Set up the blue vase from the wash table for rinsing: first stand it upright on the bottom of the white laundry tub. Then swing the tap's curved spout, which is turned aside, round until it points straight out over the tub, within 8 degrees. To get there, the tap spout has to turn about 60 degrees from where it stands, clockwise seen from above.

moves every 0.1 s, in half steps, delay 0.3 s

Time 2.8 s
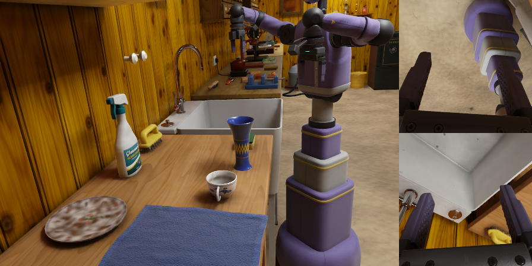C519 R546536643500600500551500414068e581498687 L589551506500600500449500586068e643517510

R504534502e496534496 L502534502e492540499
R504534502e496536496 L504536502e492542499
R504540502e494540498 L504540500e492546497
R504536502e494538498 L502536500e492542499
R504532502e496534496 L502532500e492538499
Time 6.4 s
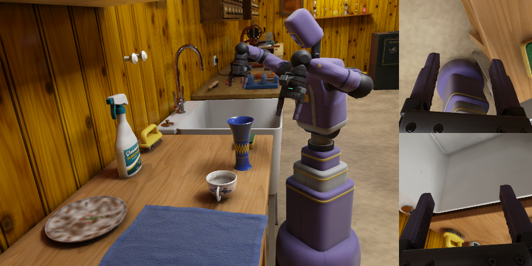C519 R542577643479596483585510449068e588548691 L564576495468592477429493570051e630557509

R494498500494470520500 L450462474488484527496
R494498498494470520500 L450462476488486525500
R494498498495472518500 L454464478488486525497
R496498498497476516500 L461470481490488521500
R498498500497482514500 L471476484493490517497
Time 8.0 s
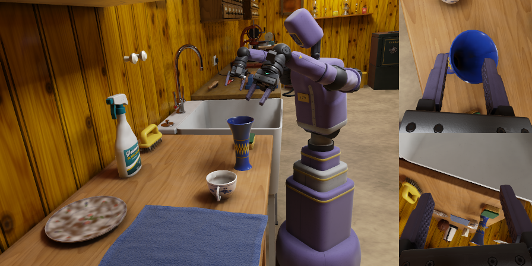C519 R537577642464584459593537494068e598552695 L538558483444566450420472553035e614552518

L506498500
hold
hold
R502498498500498504500 L502508498
R502498498500494506500 L498518494
R500498498497486510500 L493534489
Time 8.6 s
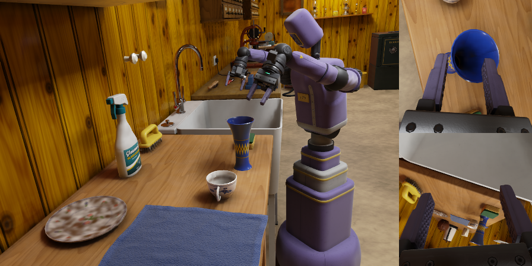C519 R538577642464584459593537494068e598552695 L538558483444566450420472553035e614552518

R496498498497480516500 L487548487
R494498498496476520500 L485554485
R494496498496474522500 L487556483
R496496498494476522500 L491548487
R498498498497480518500 L495534492
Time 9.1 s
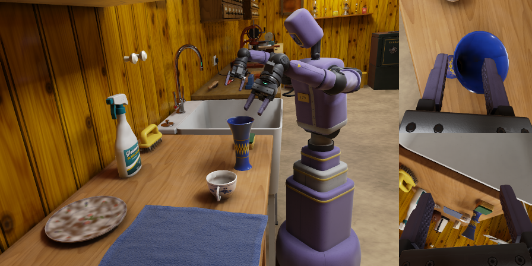C519 R537577641461579453589546504068e599554695 L535566480444566450420472553035e613555518

R500498500497486512500 L500520496
R500498500497490508500 L502512498
hold
hold
hold
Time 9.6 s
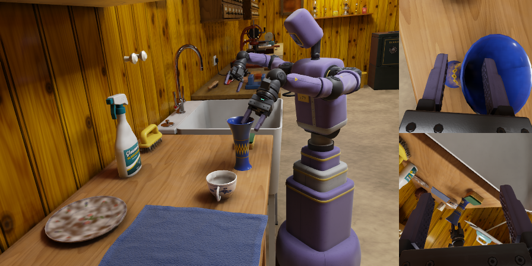C519 R535577641459571442578559518068e602557696 L532576477444566450420472553035e611560519

L504500502500500502465
hold
hold
L506498500
hold
hold
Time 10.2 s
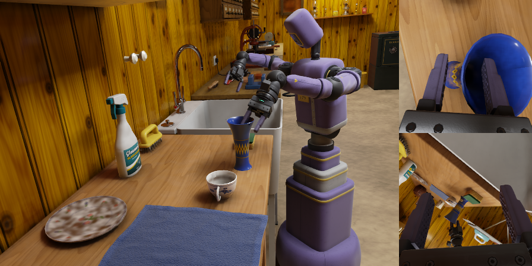C519 R535577641459571442578560519068e602558696 L532577477444565449420472553028e611561519

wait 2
L504492502
L504482504
L503468508
L503456512
L503448512
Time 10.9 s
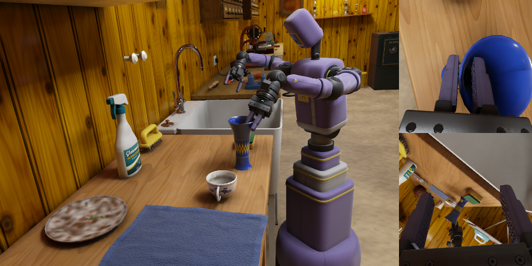C519 R535577641459571442578560519068e602558696 L532577477444565449420472553014e611561519

L503452510
L503466508
L504478506
hold
hold
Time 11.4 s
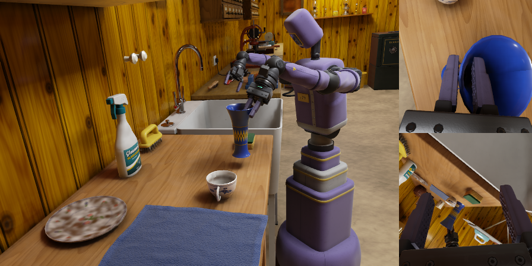C519 R535577641459571442578560519068e602558696 L532567479444566450420472553014e608554522

L506498502
hold
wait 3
L508498503
hold
hold
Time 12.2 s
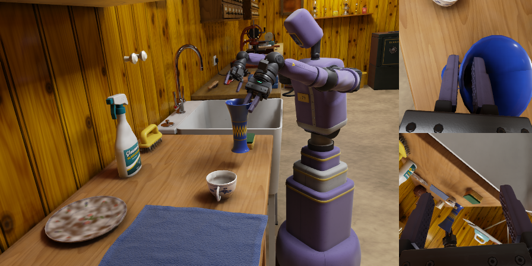C519 R535577641459571442578560519068e602558696 L531563480444565449420472553014e607553523

hold
R502498498500498504500 L504498504502502502500
R502498498500494506500 L503496510502504502500e498496502
R500498500499490510500 L500496520500506500500e500494502
R498498498497486514500 L500494528500510500500
R498498498494482520500 L495492536500514502500
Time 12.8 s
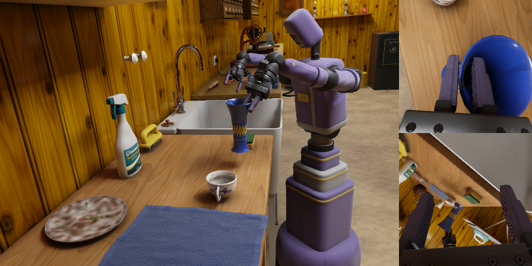C519 R535577640459570441576561520068e602558696 L531563481443565450421471553013e608553523

R496496498496478524500 L493494540500516502500
R496496494496476526500 L493494544500516500500
R497496490498476526500 L490492545500516500500
R495494482500478526500 L490492547502518502500
R496492474502480528500 L490492547502518502500
